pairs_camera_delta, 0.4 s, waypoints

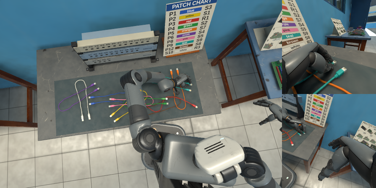R 681 110 968, -30 24 93, -6 -97 23, 96, tips 17 -13 122, 29 106 123, 6 107 125, -18 107 121. L 343 -77 1220, 63 29 72, -52 85 12, 5, tips 18 -35 124, 24 -56 125, 6 -57 125, -13 -41 59. Base. Camera 1196, 0 -21 -98

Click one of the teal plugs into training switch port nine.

R: position x=+0 y=-1 z=+0 rotation rx=+0.1 ry=+0.1 rz=+0.1 thumb thumb_x=+0 thumb_y=+0 thumb_z=+0 index index_x=+0 index_y=+0 index_z=+0 middle middle_x=+0 middle_y=+0 middle_z=+0 ring ring_x=+0 ring_y=+0 ring_z=+0 | L: position x=+0 y=-5 z=-25 rotation rx=-0.5 ry=-0.3 rz=+0.1 grip=-5 thumb thumb_x=+1 thumb_y=-17 thumb_z=-6 index index_x=-1 index_y=+8 index_z=-4 middle middle_x=+0 middle_y=+9 middle_z=-5 ring ring_x=+0 ring_y=-1 ring_z=-2 | base forward=+0 left=+0 turn_left=+0.0
